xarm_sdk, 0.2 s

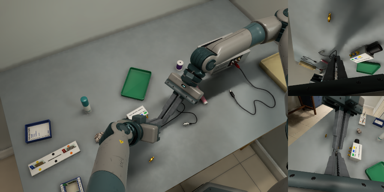R 445 -314 829, 36 61 -71, 86 -51 0, 8. L 462 -286 850, -36 -61 -71, 92 -14 -36, 7. Camera 459 63 1596, 8 -51 -86, -97 -22 3
right.set_servo_cartesian([445.0, -314.0, 829.0, -179.7, -45.2, 59.2])
right.set_gripper_position(52)
left.set_servo_cartesian([461.8, -285.8, 849.8, -153.1, 37.7, 98.9])
left.set_gripper_position(50)

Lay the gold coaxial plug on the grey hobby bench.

right.set_servo_cartesian([445.3, -313.8, 829.6, -179.7, -45.2, 59.2])
right.set_gripper_position(3)
left.set_servo_cartesian([467.5, -279.1, 853.6, -155.1, 37.7, 95.6])
left.set_gripper_position(3)
